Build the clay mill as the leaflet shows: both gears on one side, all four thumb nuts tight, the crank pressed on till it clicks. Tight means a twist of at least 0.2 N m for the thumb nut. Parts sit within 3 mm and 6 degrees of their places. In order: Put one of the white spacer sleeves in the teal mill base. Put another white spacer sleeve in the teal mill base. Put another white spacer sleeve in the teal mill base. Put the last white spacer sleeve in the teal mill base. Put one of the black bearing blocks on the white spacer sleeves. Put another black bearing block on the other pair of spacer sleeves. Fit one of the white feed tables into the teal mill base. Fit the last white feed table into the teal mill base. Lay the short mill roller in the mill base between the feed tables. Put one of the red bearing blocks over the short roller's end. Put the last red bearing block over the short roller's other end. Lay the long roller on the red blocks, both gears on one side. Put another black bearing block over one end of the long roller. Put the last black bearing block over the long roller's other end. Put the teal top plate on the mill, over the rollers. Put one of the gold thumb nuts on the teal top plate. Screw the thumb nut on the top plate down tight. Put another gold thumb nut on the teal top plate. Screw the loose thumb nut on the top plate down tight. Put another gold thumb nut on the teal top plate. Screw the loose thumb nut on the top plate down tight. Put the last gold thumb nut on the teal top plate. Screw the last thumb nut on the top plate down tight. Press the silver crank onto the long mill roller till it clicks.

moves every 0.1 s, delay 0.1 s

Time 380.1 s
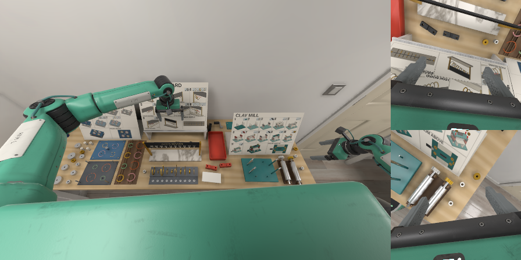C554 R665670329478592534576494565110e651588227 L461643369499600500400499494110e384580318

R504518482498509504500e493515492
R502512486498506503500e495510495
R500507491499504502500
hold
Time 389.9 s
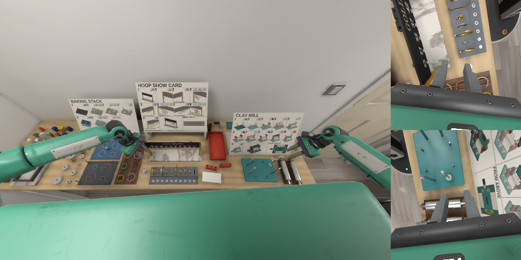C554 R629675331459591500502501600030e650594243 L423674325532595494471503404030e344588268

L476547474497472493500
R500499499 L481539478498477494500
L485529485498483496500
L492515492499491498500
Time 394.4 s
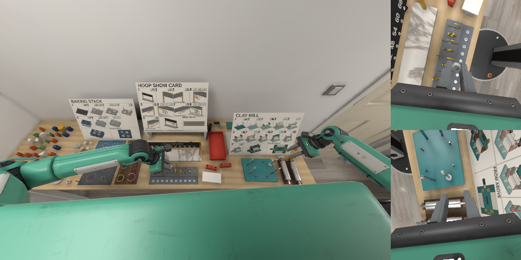C554 R629675331460592500502500600030e650594243 L469668310540592503507500400016e359607280

L561499490e549532533
L558499491e550527530
L548499492
L535499494
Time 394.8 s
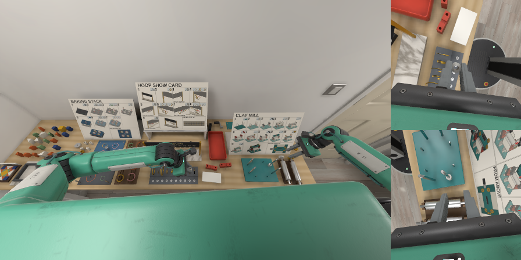C554 R629675331460591500502501600030e650594243 L493668306540592503507500400016e379619291

L518499496
hold
hold
L498500499
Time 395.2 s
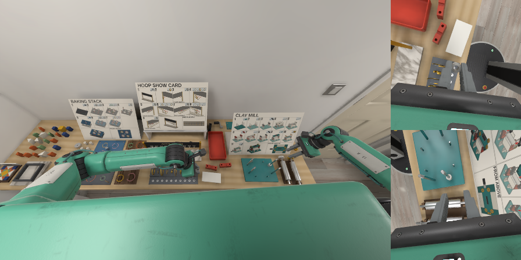C554 R629675331460592500502500600030e650594243 L498668306540592504508501400016e384621293

hold
hold
B503497499
B511488496
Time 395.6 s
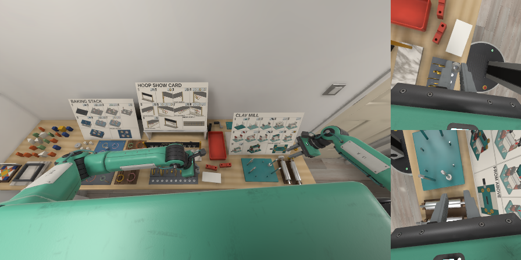C554 R629675331460592501502500600030e650594243 L498668306540591504507501400016e384621293

B521476492
B529466489
B532463488
B530466489
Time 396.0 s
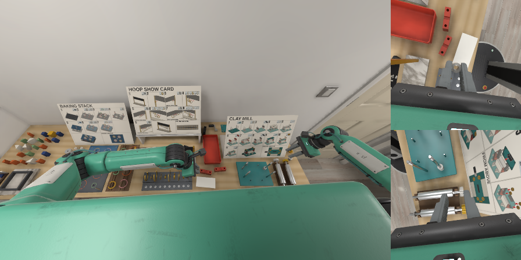C554 R629676331459591500502501600030e647594241 L498668306540592503507500400016e381621290

L499499497500500500500 B522475492
B511488496
hold
hold
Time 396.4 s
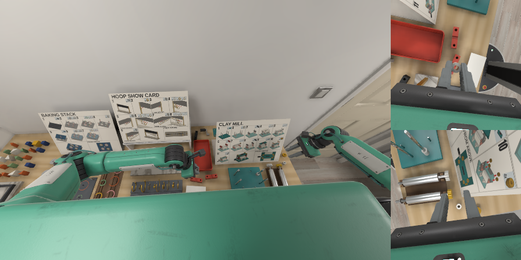C554 R628675330460591501502500600030e650593242 L497668305540592504508501400016e382621292

hold
hold
hold
hold
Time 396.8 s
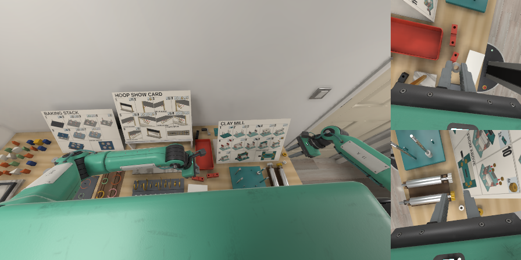C554 R629676331459591500502501600030e649594242 L498668306540592503507500400016e383621293

hold
hold
hold
hold
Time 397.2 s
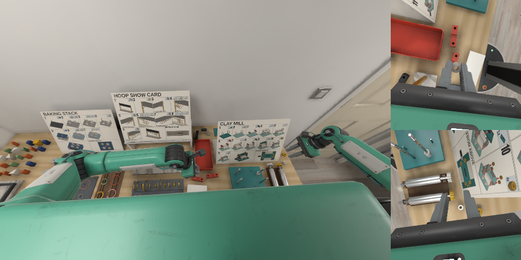C554 R629675331460592501502500600030e651594243 L498668306540591503508500400016e384621293

L513501498
L527503496500501500500
L540504493
L547505492500501500500
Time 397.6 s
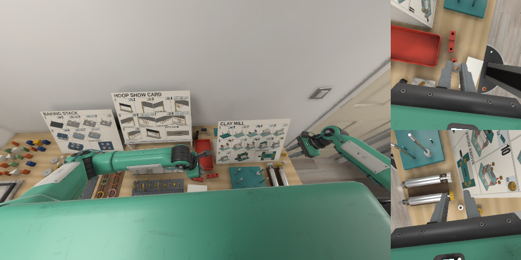C554 R629675331460591500502501600030e650594243 L510669304540592503506500400016e393625296

L551506491
L552506491500501499500
L552505492500502499500
L552505492
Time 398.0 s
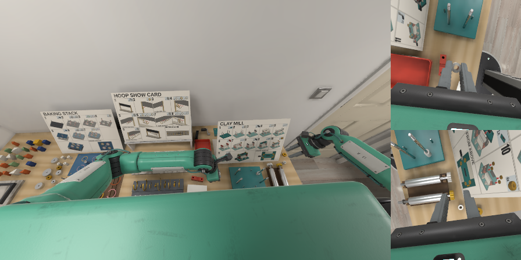C554 R629675331460591500502501600030e650594243 L530672302540592502505500400016e415630299

L551505491
L548505492501501499500
L538504493
L527502495500501500500
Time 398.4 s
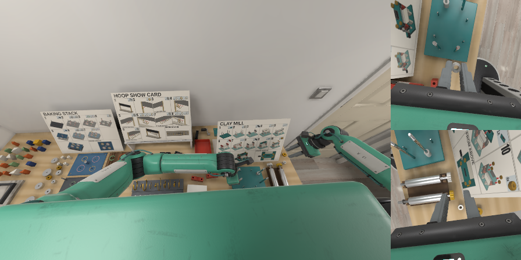C554 R628675331460591500502501600030e649594243 L550675299540591501503500400016e435632299

L513501497
hold
L499499499
hold
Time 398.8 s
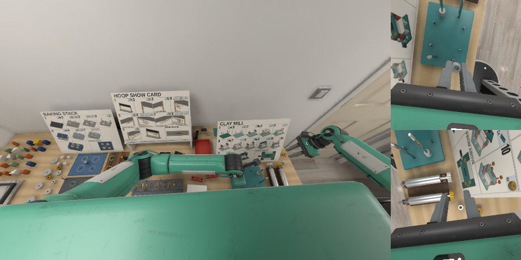C554 R629675331460592500502501600030e650594243 L554675298540592501503500400016e439632299

L500499499
L504503502501500499500
L508507504
L506508503
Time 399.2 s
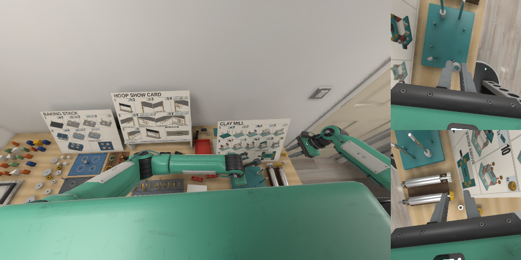C554 R629675331460591500502501600030e650594243 L556677299541591501503500400016e441632299

L502506500
L499506499
L498505499
L498503499
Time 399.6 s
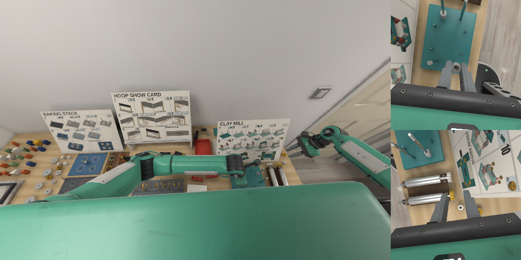C554 R629675331460591500502500600030e650594243 L556680300541591501503500400016e441633298

hold
hold
hold
L499512499
L499526499
